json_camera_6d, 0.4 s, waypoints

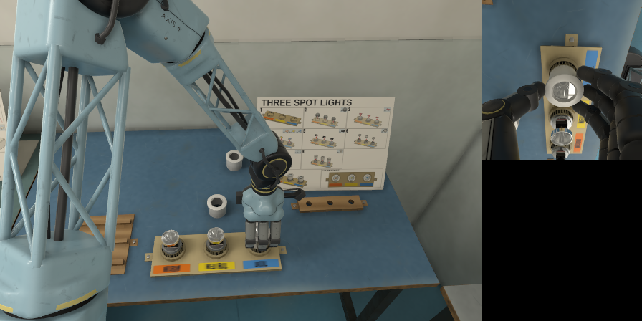R 50 184 912, -2 70 71, 5 71 -70, 54, tips 0 -36 176, 30 30 177, 0 41 179, -30 30 177. Base. Camera 873, 2 -69 -72
{"arm": {"position": [0.050, 0.184, 0.912], "rotation": [0.999, -0.019, 0.048, 0.047, 0.711, -0.701], "gripper": 0.054, "thumb": [0.000, -0.036, 0.176], "index": [0.030, 0.030, 0.177], "middle": [0.000, 0.041, 0.179], "ring": [-0.030, 0.030, 0.177]}, "base": [0.000, 0.000, 0.000]}

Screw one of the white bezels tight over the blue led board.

{"arm": {"position": [0.051, 0.184, 0.912], "rotation": [0.949, 0.242, -0.202, -0.314, 0.670, -0.673], "gripper": 0.039, "thumb": [0.000, -0.029, 0.175], "index": [0.030, 0.030, 0.177], "middle": [0.000, 0.029, 0.177], "ring": [-0.030, 0.030, 0.177]}, "base": [0.000, 0.000, 0.000]}
